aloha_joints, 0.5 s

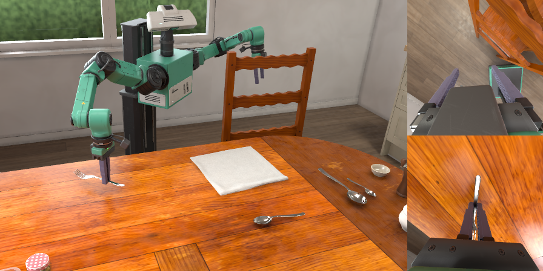R joints 34 127 -81 72 -45 68 -68, 167 -634 786, 1 0 -100, 11 -99 0, 8. L joints 97 82 -68 124 99 -108 42, 404 329 917, 17 5 -99, 0 -100 -5, 80. Torso joints 574. Camera 937 -1568 1552, -36 82 -45, 91 42 4
[1.694, 1.440, -1.187, 2.164, 1.727, -1.885, 0.737, 1.00, 0.596, 2.220, -1.408, 1.260, -0.789, 1.179, -1.184, 0.10, 0.574]

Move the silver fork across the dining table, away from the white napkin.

[1.694, 1.439, -1.188, 2.164, 1.726, -1.885, 0.738, 1.00, 0.719, 2.171, -1.786, 0.912, -0.574, 1.235, -1.044, 0.00, 0.574]
